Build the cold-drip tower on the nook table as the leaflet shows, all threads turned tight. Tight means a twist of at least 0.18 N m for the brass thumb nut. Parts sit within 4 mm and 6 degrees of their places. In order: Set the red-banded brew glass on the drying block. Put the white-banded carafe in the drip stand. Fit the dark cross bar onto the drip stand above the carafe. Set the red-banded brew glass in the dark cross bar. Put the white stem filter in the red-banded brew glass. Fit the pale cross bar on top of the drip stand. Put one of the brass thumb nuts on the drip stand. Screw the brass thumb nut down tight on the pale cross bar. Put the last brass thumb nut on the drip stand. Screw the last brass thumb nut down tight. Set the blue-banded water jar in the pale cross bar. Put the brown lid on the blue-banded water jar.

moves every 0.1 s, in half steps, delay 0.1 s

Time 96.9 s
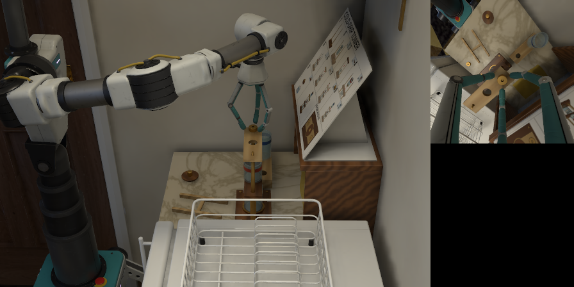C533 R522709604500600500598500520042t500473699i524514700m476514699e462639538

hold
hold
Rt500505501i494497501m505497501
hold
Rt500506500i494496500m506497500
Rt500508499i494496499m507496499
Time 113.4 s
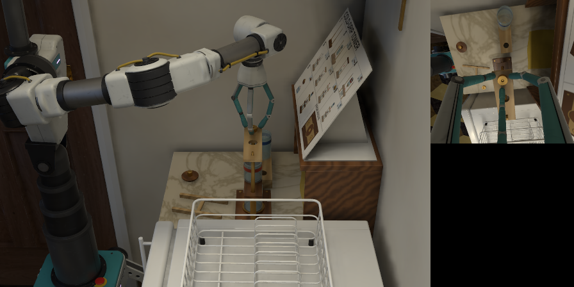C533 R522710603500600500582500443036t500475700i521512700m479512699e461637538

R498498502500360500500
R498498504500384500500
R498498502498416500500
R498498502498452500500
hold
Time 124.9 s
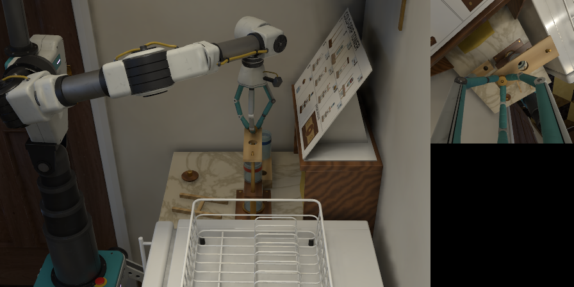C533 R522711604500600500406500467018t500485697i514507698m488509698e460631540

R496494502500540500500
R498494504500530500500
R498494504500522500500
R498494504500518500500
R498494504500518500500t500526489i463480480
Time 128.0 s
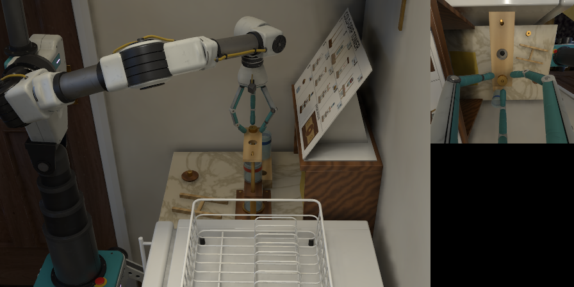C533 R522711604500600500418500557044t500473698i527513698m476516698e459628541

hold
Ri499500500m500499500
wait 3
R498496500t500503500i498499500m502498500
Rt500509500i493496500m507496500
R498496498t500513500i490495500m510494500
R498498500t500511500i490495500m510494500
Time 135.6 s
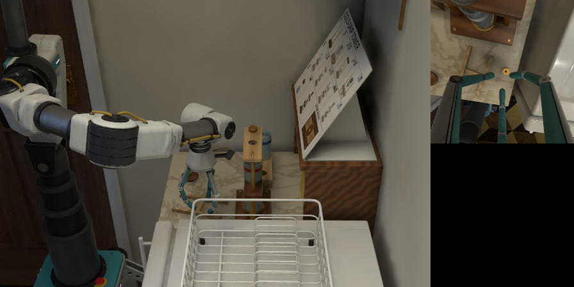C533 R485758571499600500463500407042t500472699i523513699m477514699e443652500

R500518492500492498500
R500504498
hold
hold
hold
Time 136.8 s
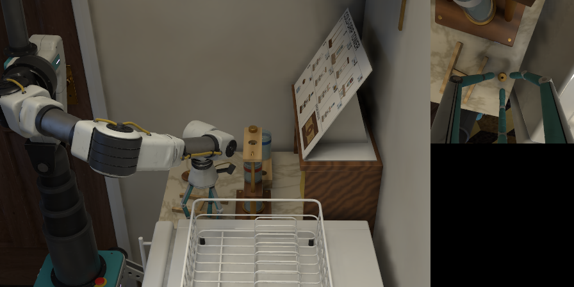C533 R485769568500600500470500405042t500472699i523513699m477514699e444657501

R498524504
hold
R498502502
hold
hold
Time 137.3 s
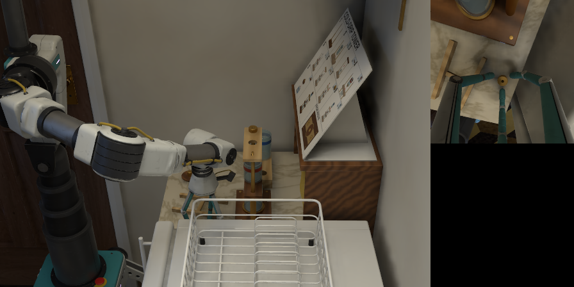C533 R485775568500600500470500405042t500472699i523513699m477514699e444660501

hold
Rt500505501i495497501m505497501
hold
Rt500506500i494497500m505497500
Rt500508499i493497499m506496499
hold
Ri497498500m504498500
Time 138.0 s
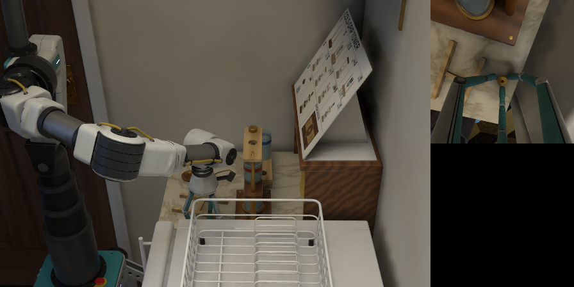C533 R485775568500600500470500405027t500480700i517510700m483510700e444660501

Rt500503500i497498500m505498500
Rt500505500i495497500m507497500
Rt500506500i493496499m507496499
Rt500507498i491495497m508495497
Rt500508497m507495497
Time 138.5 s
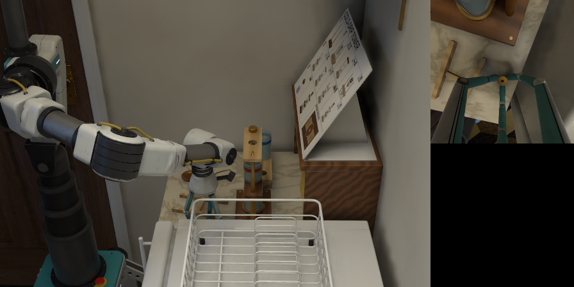C533 R485774568500600500470500405021t500484701i515509701m485509701e444660501

Rt500506497i492496497
hold
hold
R498478502500498500500
R500454502500496500500
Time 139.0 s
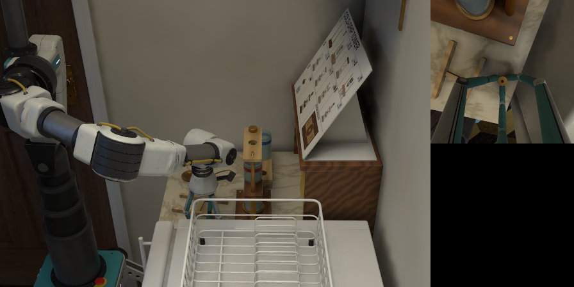C533 R485775568500600500470500405021t500484699i515509700m485509700e444660501

R502426502500482500500e489462489
R504408504500466500500
R508396504500448500500
R510390504500434500500
R512388503500424502500
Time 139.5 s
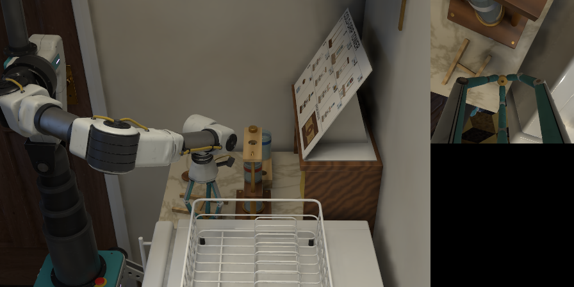C533 R486761569500600500485500401021t500484699i514509700m485509700e442653500

R514388503498420502500
R514388505500418500500e490456496
R514388505500418500500
R518388505500418500500
R524390505500416500500
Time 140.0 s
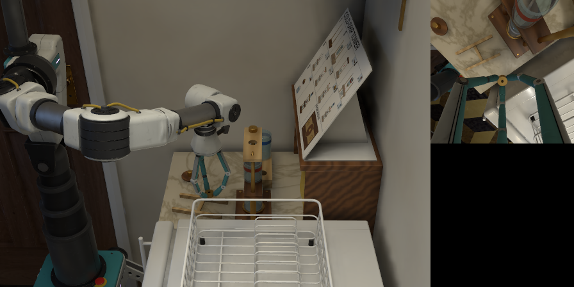C533 R489739569500600500538500408021t500484699i514509700m485509700e440644498

R536394506500416500500
R546398506500416500500
R556404507500418500500
R566408507498420500500e522474535
R576416508498422500500e530474546
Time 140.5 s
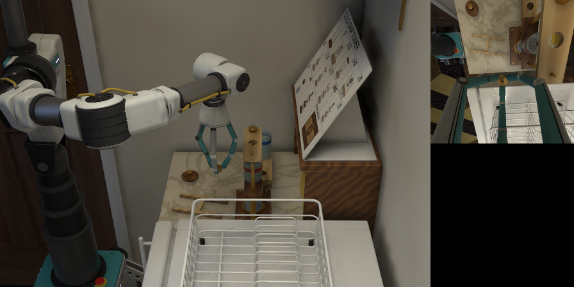C533 R497718569500600500583500444021t500484699i514509700m485509700e441638501

R586424508498426500500
R590432510500430500500
R588442508500438500500
R574454508500450500500
R556466507500462498500
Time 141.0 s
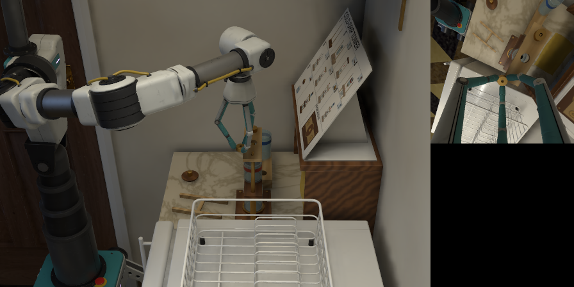C533 R514704571499600500600501491021t500484699i514509700m485509700e448634512

R532478506500476498500
hold
hold
hold
hold
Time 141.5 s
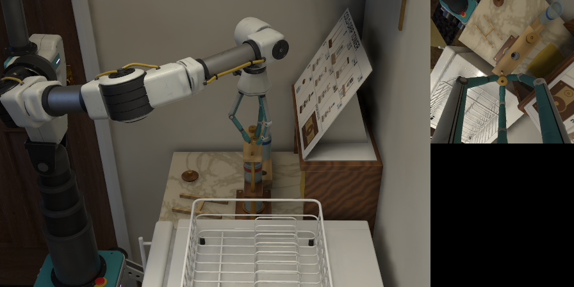C533 R521700571500600500600500509021t500484699i514509700m485509700e451633517

R498498502
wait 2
R496514504
R492528508
R492540510
R492538510
R494532506
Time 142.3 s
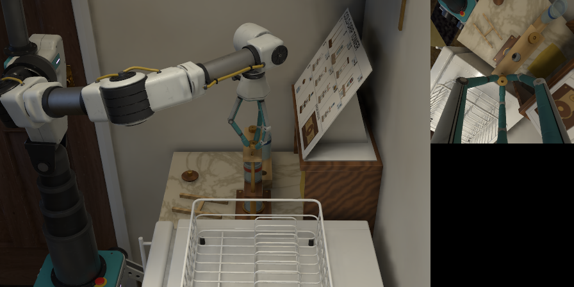C533 R521704572500600500600500508021t500484699i514509700m485509700e451635516

R496524504
hold
R498506504
hold
hold
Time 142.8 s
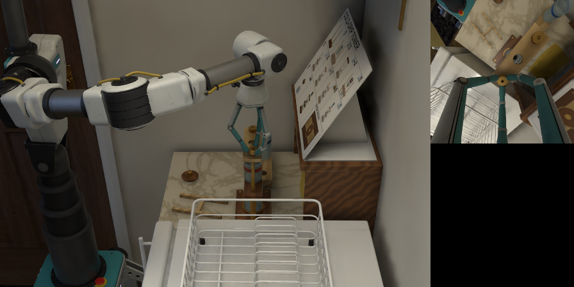C533 R520709572500600500600500508021t500484699i514509700m485509700e451637516

R498498502
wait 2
R498504502
R498508502
R498508502
R498504502
hold
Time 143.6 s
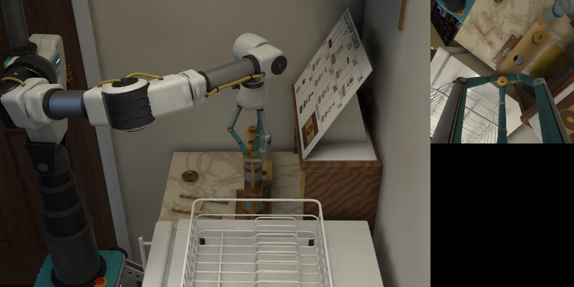C533 R520710572500600500600500509021t500484700i515509700m485508700e451638516

hold
R498498502498520498500
R498498502498544498500e498494500
R498498502500580500500
R498498504500610500500
R500500504500630500500e500488506
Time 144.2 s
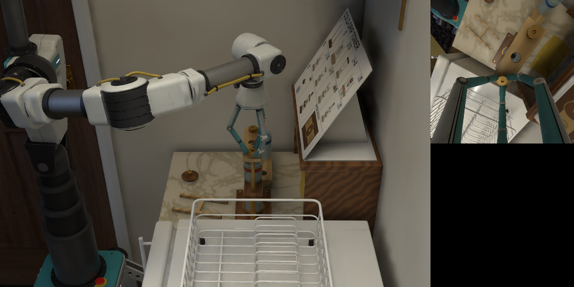C533 R520710572500600500599500489021t500484699i515508700m486509700e451637516

R500498504500640500500
R500498504500644498500
R500498504500644498500
R500500504500644498500e498490502
R500498504500644500500
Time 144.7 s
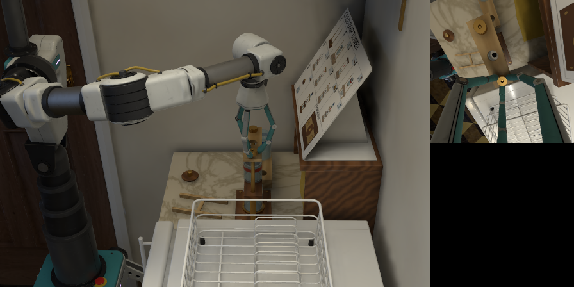C533 R520710573500600500549500413021t500484700i515508700m485509700e451635517

R500498502500646500500
R500500502500646500500e498484506
R500500502500646498500
R500500502500644498500
R500498502500644498500
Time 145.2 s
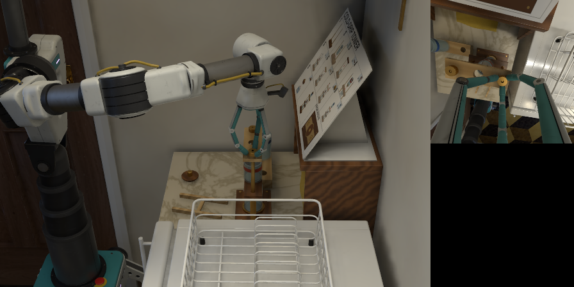C533 R520710573500600500453500412021t500484699i514509700m485509700e450631518

R502500500500644500500
R500500500500644500500e498482508
R500498500500646500500
R500498500500646500500
R500500500500646498500
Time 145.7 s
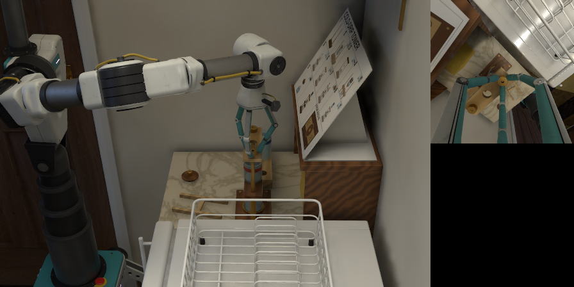C533 R521710573500600500400500492021t500485699i515509700m485510700e450627519

R500500500500644498500
R498500500500644500500
R498500500500644500500e500494504
R498498500500644500500
R498500502500644500500
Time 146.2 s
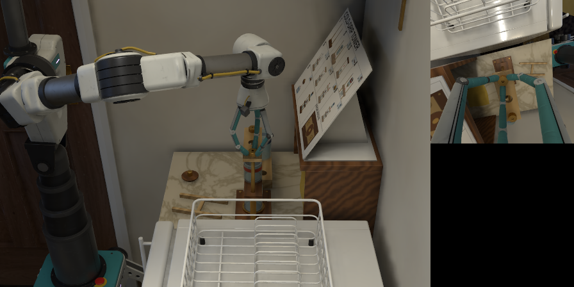C533 R521710572500600500440500580021t500485699i515509700m486510700e449624520

R498500502500646500500e502506498
R496500502500646500500
R496500502500638500500
R498498502500600500500
hold
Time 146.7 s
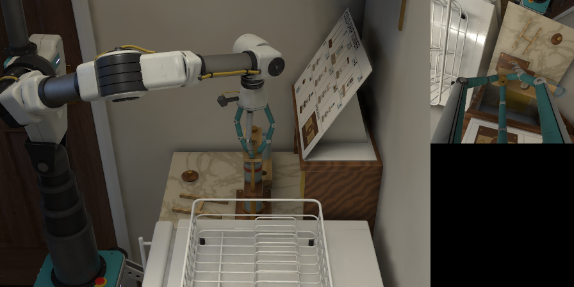C533 R520710572500600500535500594021t500485699i516508700m486509700e449623520

R498498502500522500500
hold
hold
hold
R498500502498498500500t500500501i498500499m500499499
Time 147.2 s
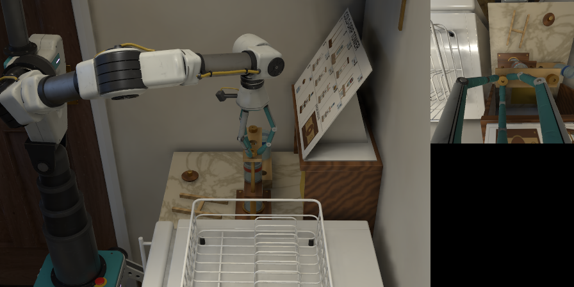C533 R520710572500600500557500582021t500485699i516508700m486509700e448622521

R498500502498494500500t500499500i500500501m501500500
R498500502498484500500i501500500m499500500
R498498502500470500500t500499499i501501500m499501500
R498498504500434500500t500498500i502501499m498501500
R498498504500400500500t500497500m498502500
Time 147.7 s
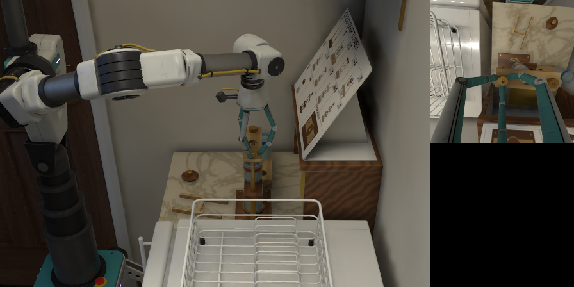C533 R520711572500600500548500588025t500483699i518510701m484509700e449623521

R498498504500374500500t500493500i505503499m494504499
R498498502500362500500t500494500i503503499m495503499
R498496502500358500500i502502500
R498498502500356500500m499500500
R498496502498356500500
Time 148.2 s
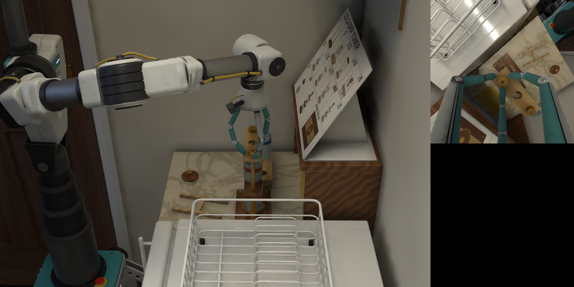C533 R520711572500600500463500593037t500476699i522513700m479513699e449627519

R498498502498356500500
R498498502498356500500e504518496
R498498502500356500500
R498498502500356500500
R498496502500358500500
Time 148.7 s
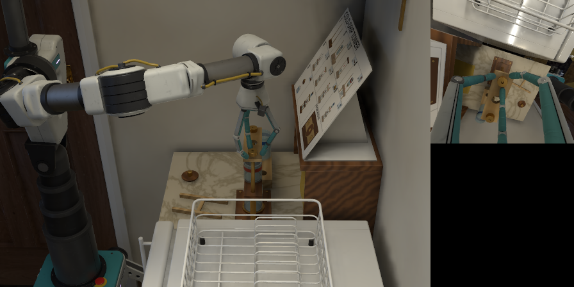C533 R520711572500600500402500519037t500476699i522513700m479513699e450631517

R498496502500358500500
R498498504500356500500e504514498
R498498504500356500500
R498498502498356500500
R498498502500356500500
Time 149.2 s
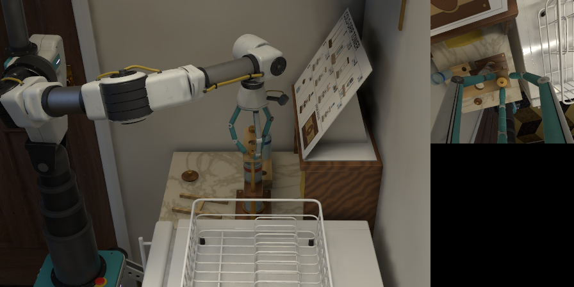C533 R521711572500600500431500428037t500476699i522513700m479513699e451634516

R498498502500356500500
R498498502500356500500
R498496502500356500500e502510498
R496496502498356500500
R498498502500356500500
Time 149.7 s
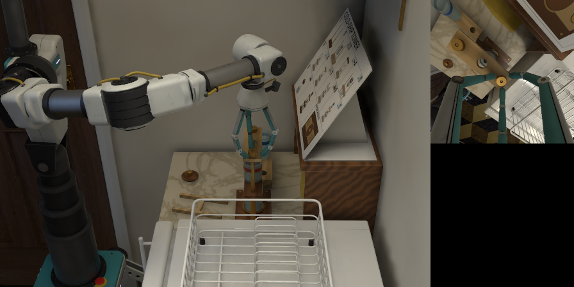C533 R520711572500600500523500403037t500476699i522513700m479513699e451637516

R498500504500356500500
R498500502500358500500
R498496502500358500500
R498496502498362500500
R498496502498384500500
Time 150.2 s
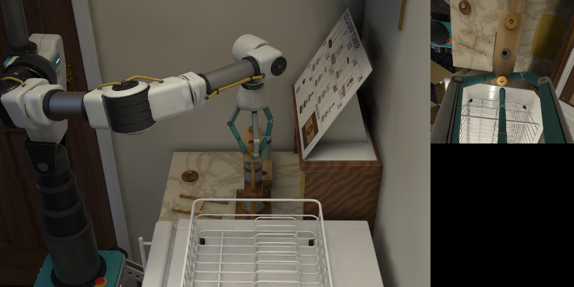C533 R520711572500600500594500466037t500476699i522513700m478513699e451640515

R498498502500416500500
R498498502500450500500
hold
hold
hold
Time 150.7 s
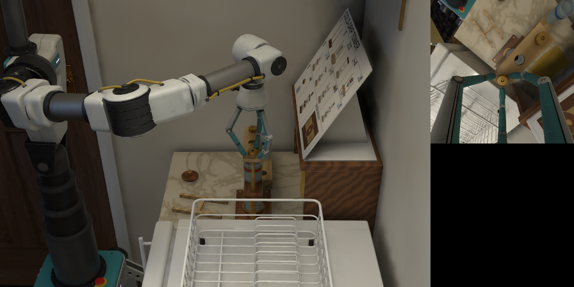C533 R520711572500600500599500514037t500476699i522513700m479513699e452641515

hold
R498496504500502500500t500502500i497498499m502499500
R498494506500504500500t500508500i492495499m507496500e500492506
R498494506500506500500t500501500i497498499m502499500e502496504
R498494504500508500500t500506498i491495497m508495497e500496502
R498496504500514500500t500503500i498499500m502498500
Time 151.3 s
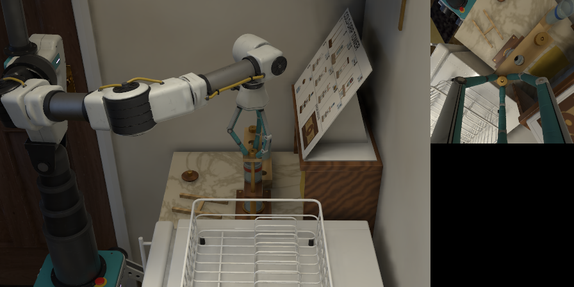C533 R520711572500600500599500513026t500481699i517509699m483510699e452640515

R498498502500528500500t500503501i498499501m502498501
R498498504500562500500t500501500i497499500m502498500
R498498504500600500500t500507497i489494496m511494496
R498498502500628500500t500514494i481490492m518490492
R498498502498640500500m518489492e498490502
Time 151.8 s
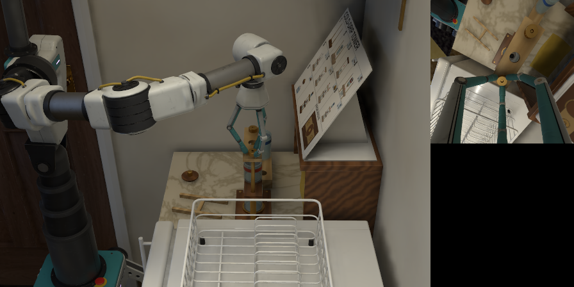C533 R520710573500600500599500483021t500482699i515507699m486509699e452640516

R498496502498644498500i481493493
R498496502498646498500t500509497i483496494m513490494
R498496502500646498500t500506498i487498496m510491496
R498496502502646500500e498488502
R498496502502646500500
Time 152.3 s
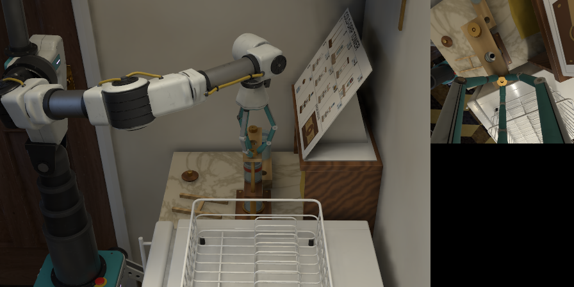C533 R520710573500600499540499409020t500483698i514506698m486509698e451638516

R498496504500648500500t500507498
R498498504500648500500
R498498504500646500500i486497496m512492495
R498498504500646498500
R498498504500646498500t500509497i484495494m515489493e498484504
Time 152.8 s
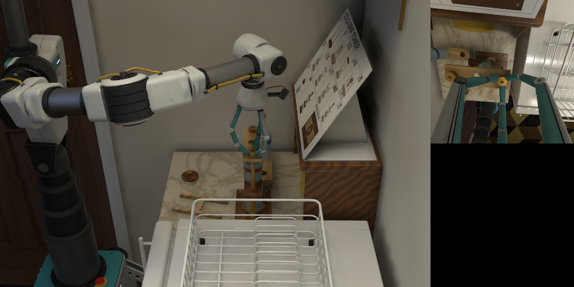C533 R520711572500600500443500418020t500483698i514507698m486509699e451635516

R498496504500646500500
R498496504500646500500t500510497i481494493m517488493
R498498504500646500500t500511497i480494493m518487492
R498496504500646500500
R498496504500646500500t500510497e500484508
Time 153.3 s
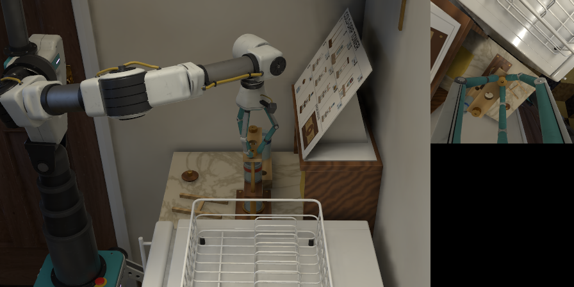C533 R520711572500600500400500505019t500484698i514507698m486509698e450632517

R500496504500646500500
R500496504500646500500
R500498504500646498500
R500498504500646498500
R500498504500648500500e497478512
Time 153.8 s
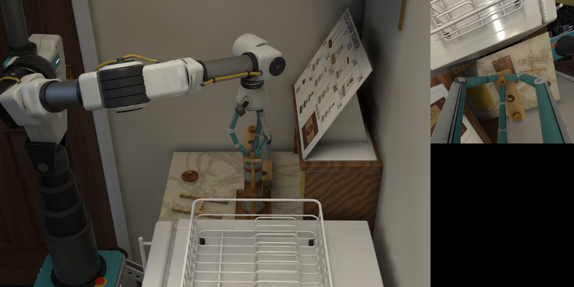C533 R520711572500600500451500587019t500484698i514507698m486509698e450628519

R500498504500648500500i479495493
R502496502500640500500
R502496502500602500500
hold
hold
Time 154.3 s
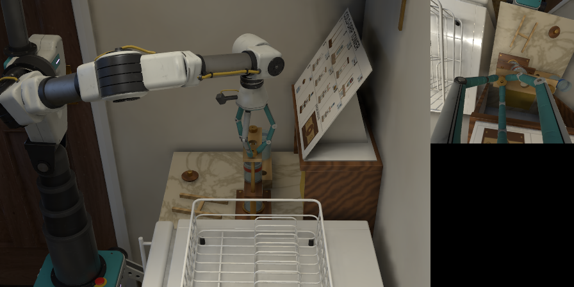C533 R520711573500600500544500590019t500483698i513507698m486508698e449623521

hold
hold
hold
R498498502500500500500
hold
hold
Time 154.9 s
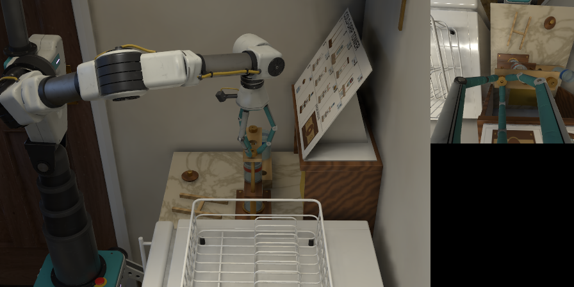C533 R520711573500600500552500585019t500483698i513507698m486508698e449623521

hold
Ri479496493m518489493
hold
hold
hold
R500498502500498500500t500507498i486497495m514492495
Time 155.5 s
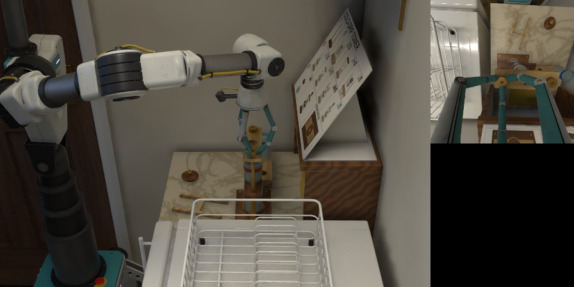C533 R520711573499600500552500585019t500484698i513508698m486508698e449623521

R502496502498494498500t500502500i496499499m504498499
R502496502498484498500t500499500i501500500m499500500
R500498502498470498500t500499500i501501500m499501500
R500498502500434500500t500499500i501501500m498501500
R498498502500400500500t500499500i501502500m498502500
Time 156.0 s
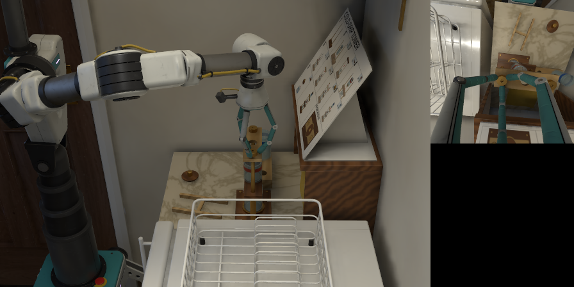C533 R520711573500600500543500590024t500481699i516508699m484509699e449623521

R498498502500374500500t500497500i502502500m497502500
R498498502500364500500
R498498502500360500500i503502500m497501500
R498498502498358500500t500498501i503502501m497501501e504520494
R498496502498358500500t500498501i503501501
